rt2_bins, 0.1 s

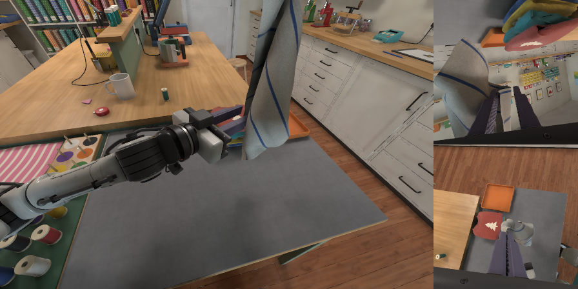R 448 -80 1261, 33 -24 -91, -92 -31 -25, 2. L 488 -69 1021, 67 -73 -14, 74 67 4, 32. Base. Head 0 46. Camera 151 0 1258, 70 0 -72, 0 -100 0

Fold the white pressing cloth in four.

0 128 128 128 128 128 128 255 129 127 128 128 128 128 192 128 128 128 128 128
